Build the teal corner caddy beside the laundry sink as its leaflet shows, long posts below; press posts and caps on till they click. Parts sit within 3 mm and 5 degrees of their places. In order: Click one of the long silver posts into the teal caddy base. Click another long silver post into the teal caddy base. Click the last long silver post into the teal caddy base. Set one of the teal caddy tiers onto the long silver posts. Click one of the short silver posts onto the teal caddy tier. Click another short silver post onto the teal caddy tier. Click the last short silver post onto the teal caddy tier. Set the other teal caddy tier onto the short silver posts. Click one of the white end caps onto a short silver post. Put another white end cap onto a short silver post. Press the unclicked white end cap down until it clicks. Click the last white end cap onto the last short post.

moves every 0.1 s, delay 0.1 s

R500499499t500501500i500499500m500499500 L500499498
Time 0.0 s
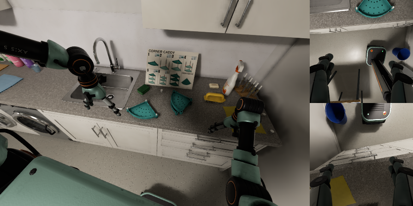C549 R591653325500600500405500532126t500425646i512574647m488574647e567620253 L438608332500600500595500469126t500575645i512426647m488426647e388506288 E518549

Rt500509500i500491500m500491500
R500498498t500512500i500488500m500488500
Rt500511500i500489500m500489500
Rt500508499i500490499m500490499
Rt500507500i500489500m500489500
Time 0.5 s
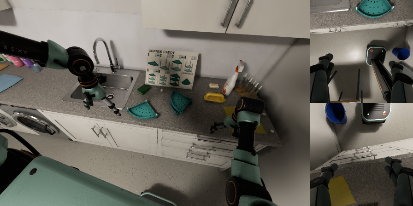C549 R591653325500600500405500532109t500436646i512562647m488562647e567620253 L438608332500600500595500469126t500575645i512426647m488426647e388506288 E518549

Rt500506500i500489500m500489500
Rt500506500i500488500m500488500
Rt500507500i500489500m500489500
Rt500507500i500489500m500489500
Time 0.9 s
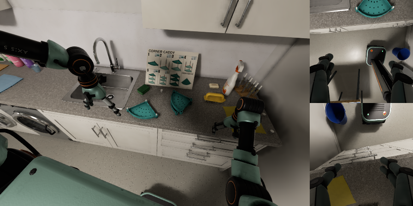C549 R591653325500600500405500532089t500444646i512550647m488550647e567620253 L438608332500600500595500469126t500575645i512426647m488426647e388506288 E518549

R501498498t500508500i500488500m500488500
Rt500509500i500488500m500488500
Rt500509500i500488500m500488500
Rt500509500i500488500m500488500
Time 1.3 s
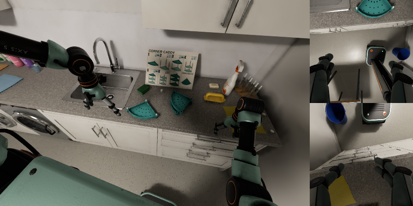C549 R591653325500600500405500532067t500452646i512537647m488537647e567620253 L438608332500600500595500469126t500575645i512426647m488426647e388506288 E518549

Rt500509500i500489500m500489500
Rt500512500i500494500m500494500
Rt500512500i500496500m500496500 B502498504
Rt500512500 B506493515
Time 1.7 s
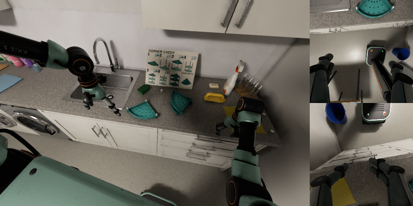C549 R591653325500600500405500532044t500463646i512524647m488524647e567620253 L438608332500600500595500469126t500575645i512426647m488426647e388506288 E518549

Rt500503499i500495499m500495499 B512487529
Rt500511496i500489497m500489497 B518481542
Rt500504499i500497499m500497499 B523475553
Rt500511497i500495498m500495498 B527471563
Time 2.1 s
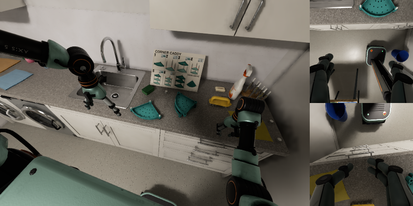C549 R592652325500600500405500532029t500473645i512520646m488520646e569620254 L439608333500600500595500469126t500575645i512426647m488426647e390505289 E518549

Rt500499502i500506502m500506502 B530469569
B531469570
B531468572
B530469570
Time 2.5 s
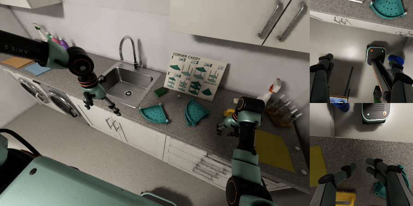C549 R591653325500600500405500532026t500478645i512521647m488521647e568620256 L438608332500600500595500469126t500575645i512426647m488426647e387506286 E518549

Ri500501500m500501500 B527472564
B523477554
B518481544
B512486530
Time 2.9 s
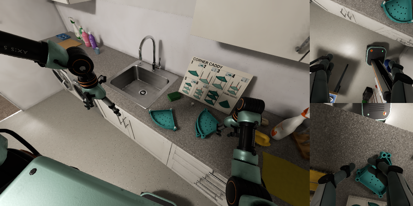C549 R591653324500600500405500532028t500477646i512522647m488522647e567620254 L438608332500600500595500469126t500575645i512426647m488426647e387506287 E518549

B506492516
hold
hold
hold
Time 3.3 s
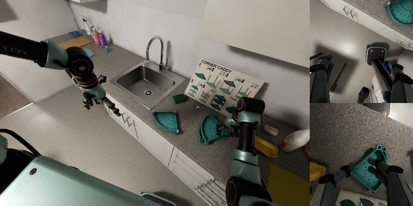C549 R591653324500600500405500532028t500477646i512522647m488522647e567620252 L438608332500600500595500469126t500575645i512426647m488426647e387506287 E518549

hold
hold
hold
hold
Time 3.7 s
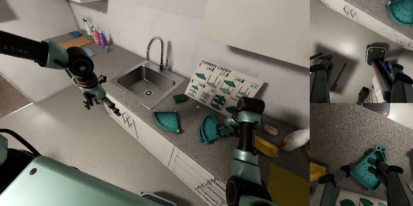C549 R591652325500600500405500532028t500477646i512522647m488522647e568620253 L438608332500600500595500469126t500575645i512426647m488426647e388506288 E518549

hold
hold
hold
E492500
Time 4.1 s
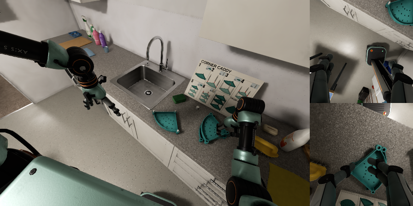C549 R591652325500600500405500532028t500477646i512522647m488522647e567620253 L438608332500600500595500469126t500575645i512426647m488426647e388506288 E518549

E469500
E437499
E404499
E381498
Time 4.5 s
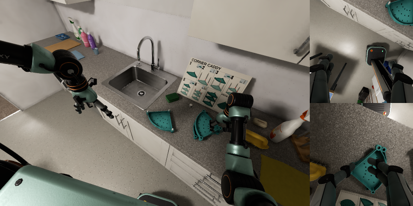C549 R579653335500600500402500521028t500477646i512522647m488522647e564620261 L426608325500600500598500480126t500575645i512426647m488426647e382506275 E512549

E371498
E376498
E399499
E434499
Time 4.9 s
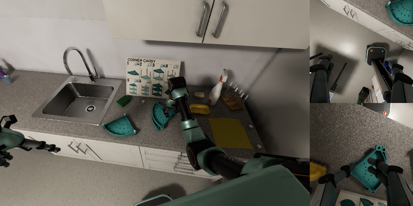C548 R505653363500600500407500463028t500477646i512522647m488522647e534620293 L384608270500600500593500538126t500575645i512426647m488426647e374506203 E478548

hold
hold
hold
hold
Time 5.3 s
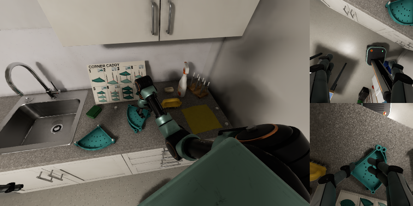C548 R483653362500600500415500448028t500477646i512522647m488522647e522620298 L378608250500600500585500552126t500575645i512426647m488426647e380506184 E468548

hold
hold
R504499501500504502500
R506499502500508505500
R509499503499511507500
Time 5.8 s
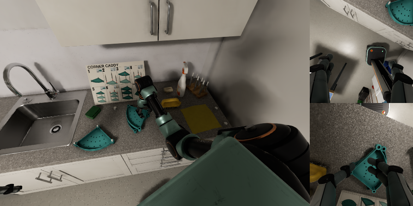C548 R483653363498600500413498451028t500477646i512522647m488522647e523620299 L378608250500600500585500553126t500575645i512426647m488426647e380506183 E468548

R510499503499513508500
R510499503499515509500
R510499503499516510500
R509499503499516510500
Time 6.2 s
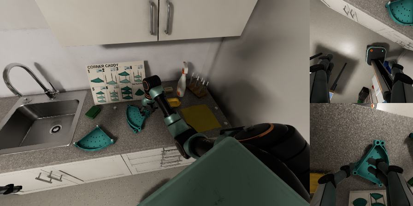C548 R486653364486599500405486470028t500477646i512522647m488522647e532622300 L378608250500600500585500553126t500575645i512426647m488426647e380506183 E468548

R509500502499516510500
R509500502499516510500
R509499502499516510500
R509499502499515510500
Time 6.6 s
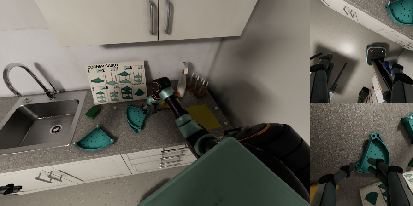C548 R489653366470595505405470497028t500477646i512522647m488522647e547623300 L378608250500600500585500553126t500575645i512426647m488426647e380506183 E468548

R509500502499515509500
R509500502499516509500
R509499502499516510500
R509499502499516510500
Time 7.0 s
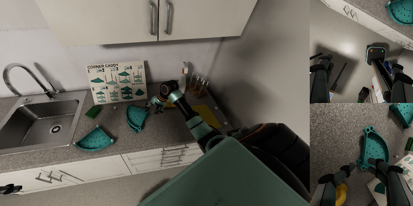C548 R492653367459590512412457520028t500477646i512522647m488522647e560623297 L378608250500600500585500553126t500575645i512426647m488426647e380506183 E468548

R508499502499516510500
R509500502499516510500
R509500502499516510500
R509499502499516509500
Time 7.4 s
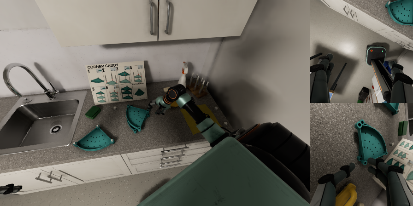C548 R495653368451585520424447539028t500477646i512522647m488522647e569622295 L378608250500600500585500553126t500575645i512426647m488426647e379506183 E468548

R509499502499516509500
R509499502500516510500
R509500503500516510500
R510500503499516510500
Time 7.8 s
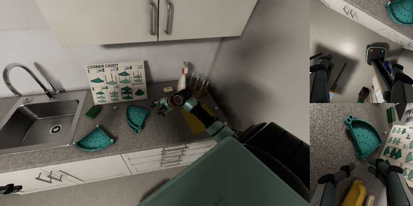C548 R499653370446578532445438556028t500477646i512522647m488522647e579619291 L378608250500600500585500553126t500575645i512426647m488426647e379506183 E468548

R509499503499515510500
R509499503499515509500
R510499504499516509500
R510500504500516509500
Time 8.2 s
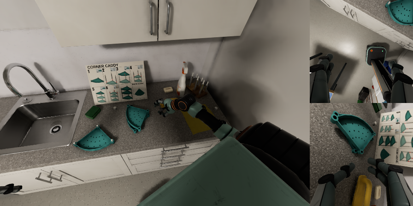C548 R502652372444570544469433567028t500477646i512522647m488522647e587616287 L378608250500600500585500553126t500575645i512426647m488426647e379506183 E468548

R511500504500516509500
R512499505499516510500
R512499505499516510500
R512499506499516509500
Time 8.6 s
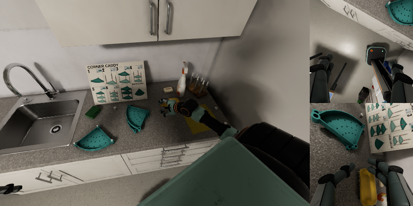C548 R508652375447562558499432573028t500477646i512522647m488522647e592613283 L378608250500600500585500553126t500575645i512426647m488426647e379506184 E468548

R513499506499516509500
R514499507500517510500
R515499507500517509500
R516498508499516509500
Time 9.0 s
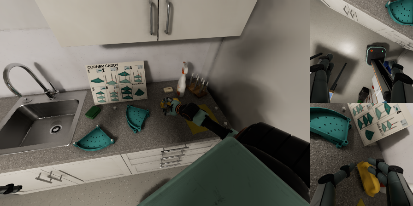C548 R513652378454557568524434571028t500477646i512522647m488522647e594613280 L378608250500600500585500553126t500575645i512426647m488426647e379506184 E468548

R517498509499516510500
R518499510499516509500
R520499510499516509500
R522498511499516509500
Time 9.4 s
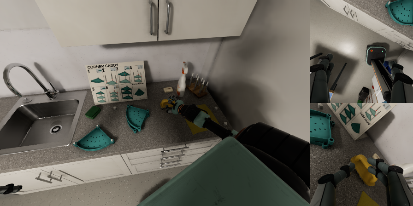C548 R521652383464552577549440563028t500477646i512522647m488522647e595612279 L378608250500600500585500553126t500575645i512426647m488426647e379506184 E468548

R523498512499517510500
R525498513500517510500
R527498514500516509500
R530497515499516509500
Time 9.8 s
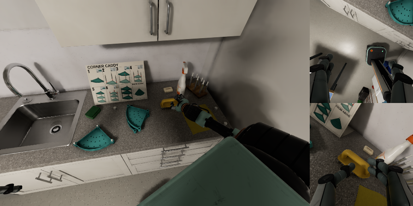C548 R531651389476549584571450549028t500477646i512522647m488522647e597610280 L378608250500600500585500553126t500575645i512426647m488426647e379506184 E468548

R533497516499517510500
R535497517499516510500
R536497517499516509500
R539497518499517509500
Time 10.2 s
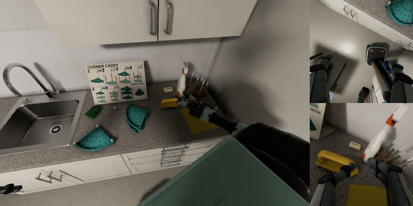C548 R546650397490548587587462531028t500477646i512522647m488522647e600605285 L378608250500600500585500553126t500575645i512426647m488426647e379506184 E468548

R536497517500515509500
R522497510500509505500
R508498502
hold
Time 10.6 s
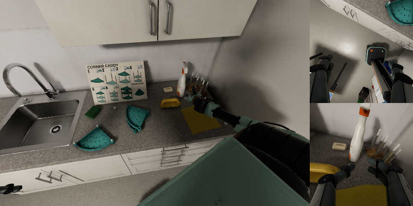C548 R559650403501548588595472515028t500477646i512522647m488522647e603600289 L378608250500600500585500553126t500575645i512426647m488426647e379506183 E468548

R500499498
hold
hold
R500499499
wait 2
R516498507500507505500
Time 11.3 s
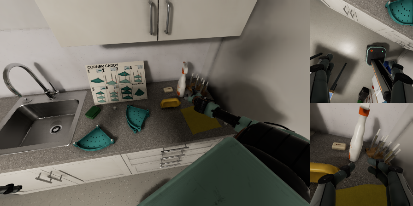C548 R559650403501548588595471515028t500477646i512522647m488522647e603600289 L378608250500600500585500553126t500575645i512426647m488426647e379506183 E468548

R533498515500514509500
R538498519499516510500
R536499518499516509500
R532499517499516509500
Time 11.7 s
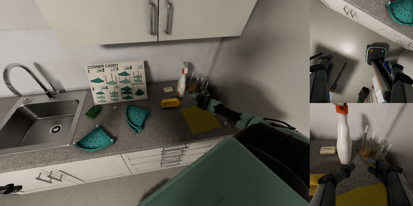C548 R572649410512550586599483496028t500477646i512522647m488522647e602597294 L378608250500600500585500553126t500575645i512426647m488426647e379506184 E468548

R527500515499516509500
R519501512500515508500
R512502510500513507500
R509504511500509505500
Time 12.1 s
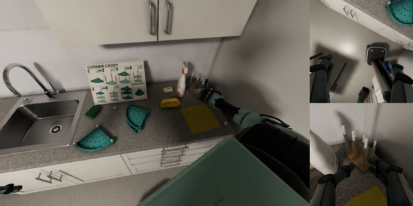C548 R582650416523553582597495476028t500477646i512522647m488522647e599600297 L378608250500600500585500553126t500575645i512426647m488426647e379506183 E468548

R506506511500505503500
R503504506
R501500501500500500500
hold
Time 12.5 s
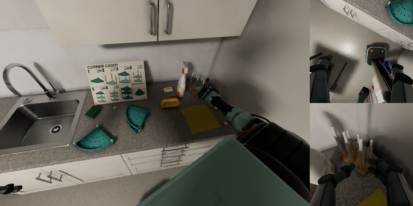C548 R585653420528555579594500467028t500477646i512522647m488522647e593603300 L378608250500600500585500553126t500575645i512426647m488426647e379506183 E468548

hold
hold
hold
R502504505
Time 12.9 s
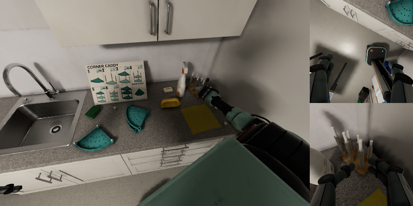C548 R585653420527555579595500467028t500477646i512522647m488522647e593603300 L378608250500600500585500553126t500575645i512426647m488426647e379506183 E468548

R505510511
R507513516
R507513518
R505511515
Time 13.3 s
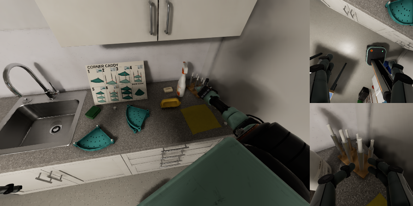C548 R587657425527555579595500467028t500477646i512522647m488522647e587606303 L378608250500600500585500553126t500575645i512426647m488426647e379506183 E468548

R504508511
R502503505
hold
hold
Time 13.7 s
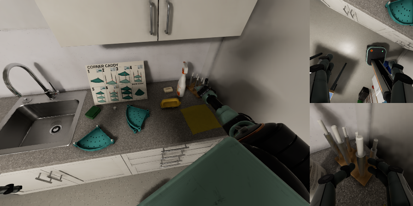C548 R589661430527555579595500467028t500477646i512522647m488522647e581607307 L378608250500600500585500553126t500575645i512426647m488426647e379506183 E468548

hold
hold
hold
Rt500505500i500494500m500494500
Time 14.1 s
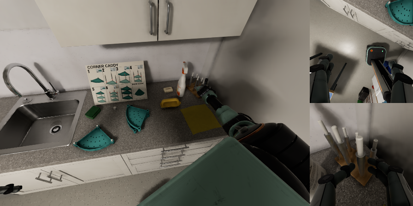C548 R588661430527555579595500467028t500477646i512522647m488522647e580607308 L378608250500600500585500553126t500575645i512426647m488426647e379506183 E468548

hold
Rt500505500
Rt500505500i500494500m500494500
Rt500505500i500494500m500494500
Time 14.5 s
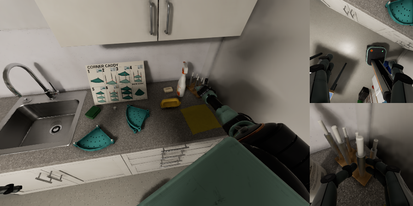C548 R588661430527555579595500467018t500482646i512517647m488517647e581607308 L378608250500600500585500553126t500575645i512426647m488426647e379506183 E468548

Rt500505500i500494500m500494500
Rt500500499i500499500m500494500
Rt500507497i500494497m500495497
Rt500518492i500486494m500488494
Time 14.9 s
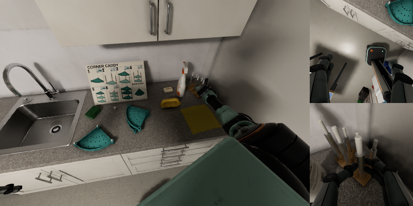C548 R588661430527555579595500467013t500483646i512514648m488513648e581607308 L378608250500600500585500553126t500575645i512426647m488426647e379506183 E468548

Rt500528486i500479490m500481490
Rt500529484i500479490m500480490
Ri500478489m500480490
Rt500527485
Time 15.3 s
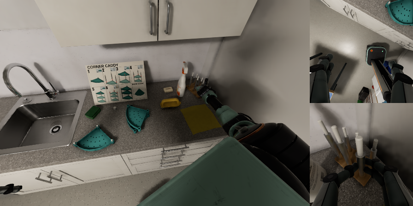C548 R588661430527555579595500467009t500486645i512513647m488512646e581607308 L378608250500600500585500553126t500575645i512426647m488426647e379506183 E468548

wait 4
R501498499
hold
hold
hold
R500486499
R499474498500499500500
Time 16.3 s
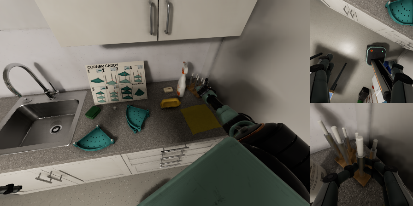C548 R589660430527555579595500467009t500486645i512513647m488512646e581607308 L378608250500600500585500553126t500575645i512426647m488426647e379506183 E468548

R492472494500493500500
R481477489500486500500
R469479484500483500500
R460481480500483500500
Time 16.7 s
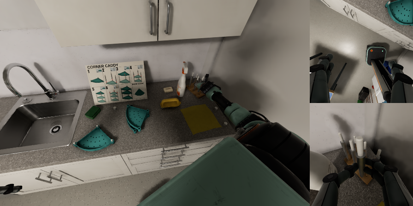C548 R582649428516555582598499481009t500486645i512513647m488512646e590603304 L378608250500600500585500553126t500575645i512426647m488426647e379506183 E468548

R454483478500484500500
R454485478500485500500
R452485478500484500500
R453487478499485500500
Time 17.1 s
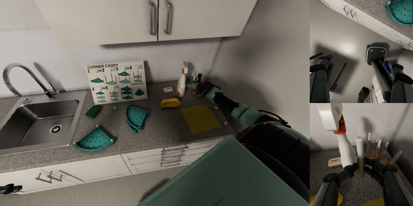C548 R559642417494555584600499508009t500486645i512513647m488512646e600597299 L378608250500600500585500553126t500575645i512426647m488426647e379506183 E468548

R454488479499486500500
R453489479500485500500
R453490479500484500500
R453491479500484500500
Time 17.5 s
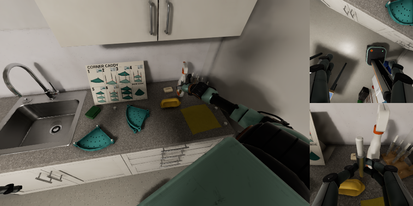C548 R540638410479555581596498527009t500486645i512513647m488512646e600598298 L378608250500600500585500553126t500575645i512426647m488426647e379506183 E468548

R452493480500484501500
R452495480500483501500
R453498481501482500500
R452500481501481500500
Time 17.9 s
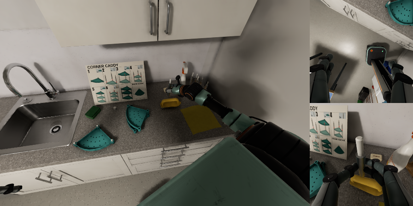C548 R519635401459555573587499550009t500486645i512513647m488512646e594605297 L378608250500600500585500553126t500575645i512426647m488426647e379506183 E468548

R452502482500482500500
R452504482500482500500
R452505481501482500500
R452506481501482500500
